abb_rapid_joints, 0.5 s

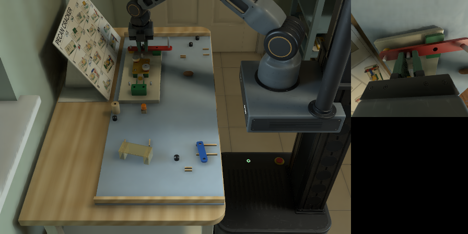R joints 25 52 76 -2 53 65, 562 -243 64, -1 -2 -100, -100 -2 1, 16. Torso joints 518. Base. Camera 375 1151 1025, 3 -71 -70, -100 -2 -2
MoveAbsJ [25.3,51.7,75.7,-1.9,52.5,64.9], vmax, fine, tool0;
g_MoveTo 16.3;
Set_torso [518.0];
Set_base [0.0,0.0,0.0];

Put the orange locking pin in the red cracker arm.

MoveAbsJ [24.1,44.6,76.9,-1.8,58.4,65.8], vmax, fine, tool0;
g_MoveTo 32.3;
